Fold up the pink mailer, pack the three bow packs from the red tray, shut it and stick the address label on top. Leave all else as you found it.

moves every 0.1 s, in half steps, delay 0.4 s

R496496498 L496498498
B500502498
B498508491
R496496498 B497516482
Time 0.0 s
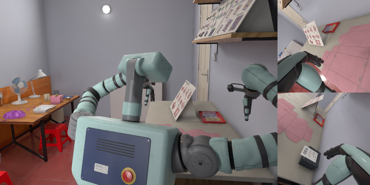C512 R609569464500600500544500590081t513490603i518589604m503590605e616560380 L514572540500600500456500410080t513510603i518411604m503410605e437560532

B496523473
L491496500 B494531465
B493538457
B493544450
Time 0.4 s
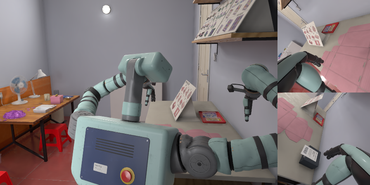C512 R609569462499600500546500589081t513490603i518589604m503590605e614560378 L515572540499600500454500411080t513510603i518411604m503410605e437560533

B492550443
B492556437
B491560433
B491563429
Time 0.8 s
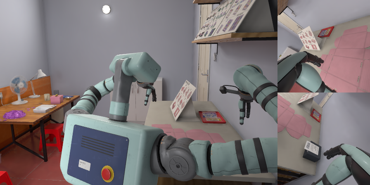C512 R599569451500600500556500583081t513490603i518589604m503590605e597560369 L515572539500600500444500417080t513510603i518411604m503410605e438560541

B491566425
B490568423
B490569422
B491569423
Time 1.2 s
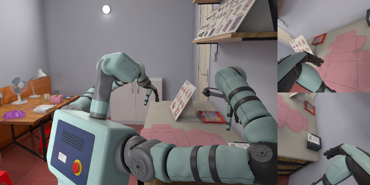C512 R579569434500600500573500568081t513490603i518589604m503590605e555560353 L517572539500600500427500432080t513510603i518411604m503410605e443560559

B491568424
B491566426
B491563429
B491559433
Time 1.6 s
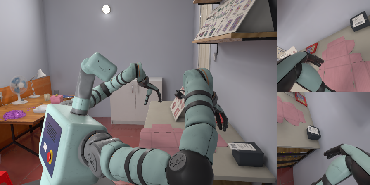C512 R557569422500600500586500551081t513490603i518589604m503590605e522560348 L519572537500600500414500449080t513510603i518411604m503410605e449560571

B492554439
B492549445
B493543451
B494536459
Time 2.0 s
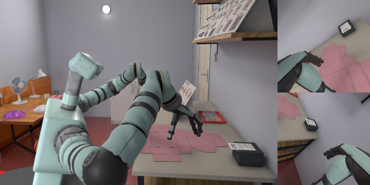C512 R532569415500600500595500530081t513490603i518589604m503590605e481560351 L521572536500600500405500469080t513510603i518411604m503410605e460560585

B495529467
B496522475
B497514484
B499506493
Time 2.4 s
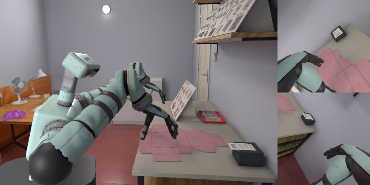C512 R512568414500600500599500514081t513490603i518589604m503590605e450560359 L521572535500600500401500485080t513510603i518411604m503410605e471560593

B501505498
B503512498
B505522495
B507531493
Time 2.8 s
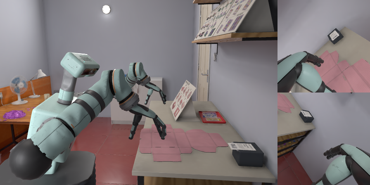C512 R504568415500600500600500508081t513490603i518589604m503590605e436560365 L522572535500600500400500492080t513510603i518411604m503410605e476560596

B510540492
B512548490
B513554488
B514558487
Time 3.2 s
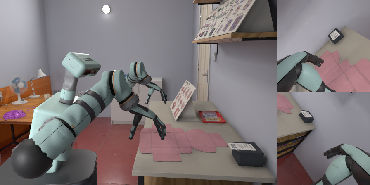C512 R505569419500600501600500506081t513490603i518589604m503590605e435560370 L523572539500600501400500493080t513510603i518411604m503410605e478560601

B515562487
B515564487
B515564486
B514562487
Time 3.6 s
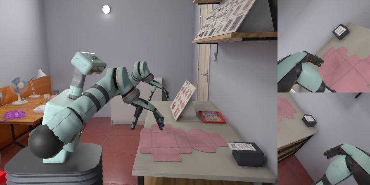C512 R506569438500600500600500503081t513490603i518589604m503590605e435560390 L529572558500600500400500497080t513510603i518411604m503410605e484560619

B514559488
B513555488
B511548489
B510541491
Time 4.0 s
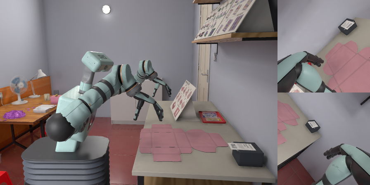C512 R508568463500600500600500499081t513490603i518589604m503590605e435560417 L536572581500600500400500501080t513510603i518411604m503410605e494560644

B508533493
B505523495
B503513497
hold
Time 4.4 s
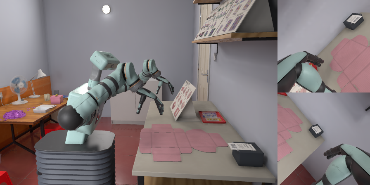C512 R511568482500600500600500495081t513490603i518589604m503590605e436560440 L543572600500600500400500504080t513510603i518411604m503410605e504560664

hold
hold
hold
hold
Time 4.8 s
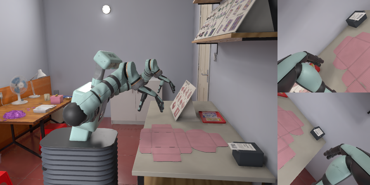C512 R512568490500600500600500494081t513490603i518589604m503590605e437561450 L545572607500600500400500506080t513510603i518411604m503410605e508560673

hold
hold
hold
R496494500 L496492500e497492501
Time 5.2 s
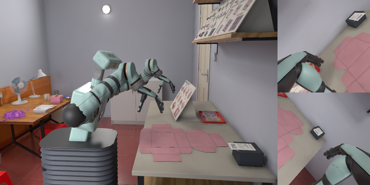C512 R512569489500600500600500494081t513490603i518589604m503590605e437560450 L545572606500600500400500506080t513510603i518411604m503410605e508560673

R495480502e493478501 L495480502e482454511
R492462503499500497500e485452504 L494462504499500497500e467422514
R489448504e478432505 L491446505e463412509
R490442502e476418509 L492440503e465414504
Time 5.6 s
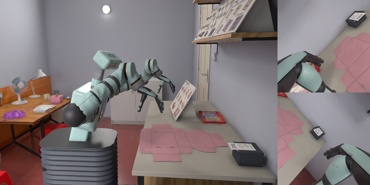C512 R512569489500600500600500494081t513490603i518589604m503590605e437560450 L545572606500600500400500506080t513510603i518411604m503410605e508560673

R496444500e477416512 L497446503e472424498
R501454503e479422512 L501454503e478438496
R503464503e482432511 L504464502e484452497
R501466503e482436510 L502468501e486456496
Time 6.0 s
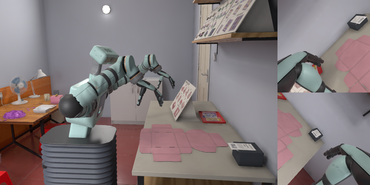C512 R511560489501600500600499494081t513490603i518589604m503590605e434552451 L544563606501600500400501506080t513510603i518411604m503410605e502544676

R500462500500500500500e479428512 L499466502500500500500e486454496
R497468501e477420516 L499470502e486454496
R499482502e480432515 L499484502e490466498
R499494502500500500500e491464511 L501498503499500502500e498488499
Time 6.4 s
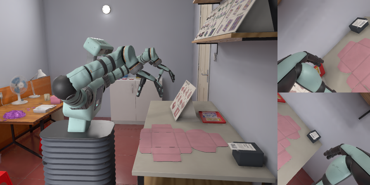C512 R511550489500600500600500494081t513490603i518589604m503590605e429535453 L545553606500600500400500506080t513510603i518411604m503410605e496529676

Re498490504
R502498501 L504498502500500500500
L499494502
hold
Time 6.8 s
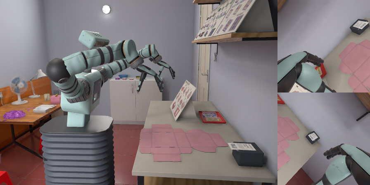C512 R512545489500600500600500494081t513490603i518589604m503590605e425519456 L545549606500600500400500506080t513510603i518411604m503410605e493519675

Lm500501500
Li498500500m500513500
Li497500500m500540488
L499496502i496500500m501546471
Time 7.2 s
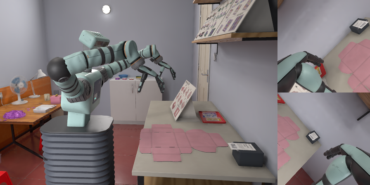C512 R513546489500600500600500494081t513490603i518589604m503590605e425518456 L546549606499600500400499506080t513510603i518411604m503410605e493519675

Li497500500m502535461
Lm502516469
Li499500500m501505484
hold
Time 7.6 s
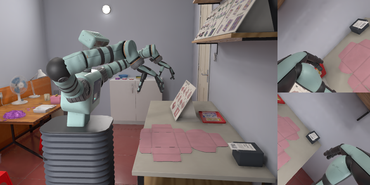C512 R512546489500600500600500494081t513490603i518589604m503590605e425518456 L545549606500600500400500506073t513510603i516411604m503439600e493519675

hold
Rm500499500
Ri498500500m500487500
Ri497500500m500460488
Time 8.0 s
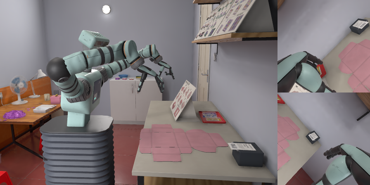C512 R512546489500600500600500494081t513490603i518589604m503590605e425518456 L545549606500600500400500506060t513510603i513411604m505463563e493519675

Ri496500500m501454471
Ri497500500m502465461
Rm502484469
Ri499500500m501495484
hold
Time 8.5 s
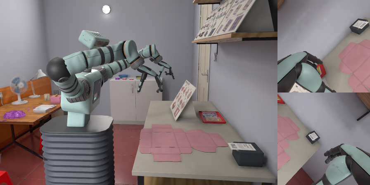C512 R512546489500600500600500494073t513490603i516589604m503562600e425518456 L545549606500600500400500506060t513510603i513411604m505464563e493519675

hold
R497534521503480495500t500505501i500495501 L497514503489514504500t500495501i500505501
R500572539502458490500t500509500i500490499 L495532502481528509500t500491500i500510499
R501584547502452490500t500511495i500489495 L497540503477532512500t500489495i500511495
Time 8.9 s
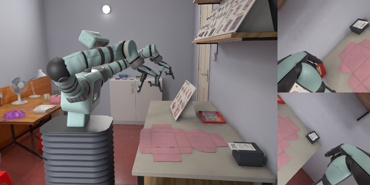C512 R512546489500600500600500494061t513490603i513589604m505537563e425518456 L545549606500600500400500506060t513510603i513411604m505464563e493519675

R501584547503452488500t500513489i500488488e515590476 L498540504477534512500t500487489i500512488
R499584546503452488500t500511490i499492492 L497538503477534512500t500489490i499508492
R500584544503452488500t500507499i500494499m500500499 L497538503477532512500t500493499i500506499m500500499
R500584544503452488500t500500498i500500498m500500499 L495538502476532513500t500500498i500500498m500500499
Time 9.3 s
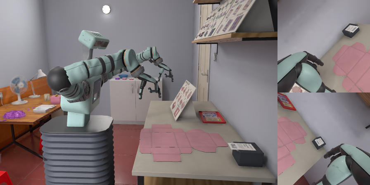C512 R513556494504600501599496514050t513496604i513580604m505536563e426527452 L545554605495599492402496519049t513504604i513420604m505464563e493524679

R500584544503452488500t500501497i500500498 L495540502477532512500t500499497i500500498m499500500
R498582543502454490500t500508497i501493498m500500499 L492546503479534508500t500492497i501507498m500500499
R499580541502456492500t500499498i500500497m500500501e524596520 L487554505482536505500t500501498i500500497m500500501
R496572538500462496500t500500499i500500499m500500501e522582523 L473568512489536495500t500500499i500500499
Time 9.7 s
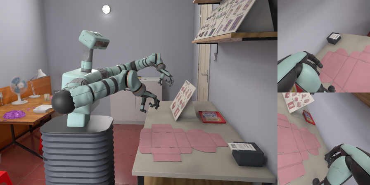C512 R514576504512599506586487549032t513509596i513570597m505537562e429547448 L544563605482596478411493545032t513491596i513430597m505464562e492536686

R490568535497466501500t500504499i500495498m500500499 L457584518496538485500t500496499i500505498m500500499
R487564534497468503500t500498499i500501499m499500500 L447594520501540478500t500502499i500499499m500499500
R487564534497470503500t500501499i500499499m500500499 L445600523502542477500t500499499i500501499m500500499
R489562533498470504500t500496498i500505499m500500501 L445602523503542475500t500503498i500495499m500500501
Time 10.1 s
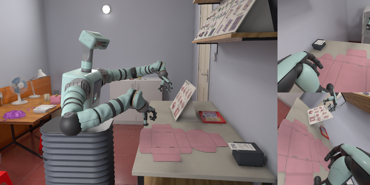C512 R514597514515598513561481577030t513510593i513568593m505536562e435574452 L541577606470591472428498570029t513490593i513432593m505464562e490553690

R489562533498470504500 L445602523503542475500
R488564532497470503500 L446602522502542477500
R488564532497470503500 L444602521502542477500
R488564532497470503500 L443602522503542475500
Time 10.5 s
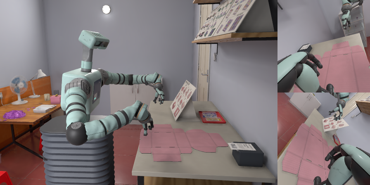C512 R512610521510599514543483589028t513511592i513567592m505536562e438582455 L531597610478595479451507587028t513489592i513433592m505463562e484564694

R488562530497472503500e525540536 L448598522503538475500
R493560521497480503500 L462588516501528483500
R496558509497490501500 L481572509502514492500
R497548503500496500500 L491552505502506496500
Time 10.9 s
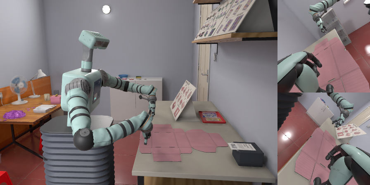C512 R510626528504599514521486597032t513509591i513570591m505536562e443590461 L519621615491599486483513598031t513490591i513430591m505463563e474578698

R498534499 L496534500
R498516499 L498516499
Lt500501500
Rt500499500
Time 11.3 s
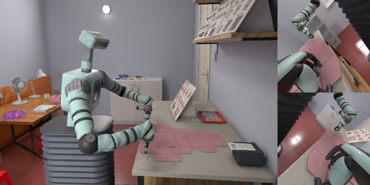C512 R508639532500599513509487599032t513509591i513570591m505536562e446598468 L513639619500599487501513599031t513490591i513430591m505463563e466588699

Lt501502500
Lt501503501
R499502506 L502500501
R502498514 L503498499
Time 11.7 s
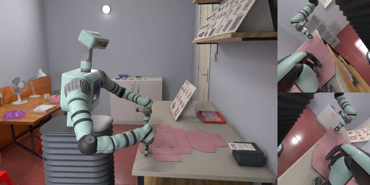C512 R508642532501599512509488599031t512510591i513570591m505536562e445600469 L513642619500599488502512599030t512489590i513430591m505463563e465590697

R503498523 L501498487t500503500
R502498529t501499500 L498498475
R500498520 L498498481
R498496508 L497496492
R497486505 L497486492t499499500
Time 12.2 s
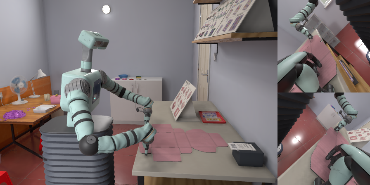C512 R509642535501599512509488599032t512509591i513570591m505536562e447600470 L513642617500599488502512599032t514492591i513430591m505463563e466591697

R497472507 L497472492t500498499
R499460513t500502500 L497458488t499497499
R498454519t500503499 L498452481t499495499
R498452528t499505499 L497454472
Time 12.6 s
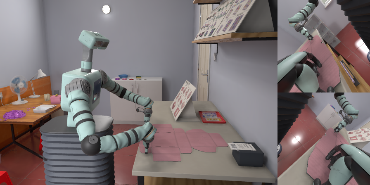C512 R509641537500599512509488599034t513507591i513570591m505536562e447601471 L513641615500599488502512599035t513494591i513430591m505463563e467591696

R499456537t499506498 L497458463497500501500t499494498
R501462547509500500500t499507498 L496462452493500501500t499493498
R501470555516500499500e514522526 L495470443484500501500t499492498
R502484558529500498500t500506498 L497484439470500504500t499493498
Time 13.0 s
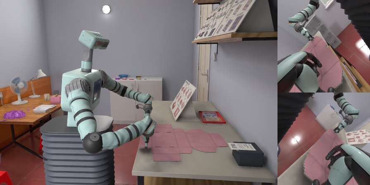C512 R509633539501599512509488599036t513505592i513570591m505536562e450598469 L513633613500599488502512599036t513495592i513430591m505463563e469588697

R505498557545500498500t501504499 L498498442457502502500
R504512553552500497500 L499510449449500501500
R503522546553500496500t501497501 L498520455446500502500t501503500
R498524539553502496500t501497500 L495524463446500502500t501503500
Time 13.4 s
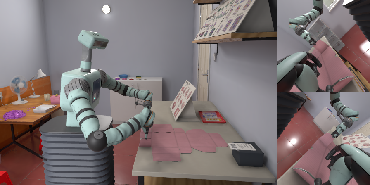C512 R509624549502598519508481598030t511511590i513570591m505536562e455597471 L512624603500598481502519598029t512489590i513430591m505463563e474586694

R496534533548502496500t500497501 L492536465450498499500t501504501
R496540527533500495500t500497500 L493542472465498499500t501504501
R498540519519500498500t500497500 L496540480480498500500t501504500
R500524509t500497500 L498524490t500503500
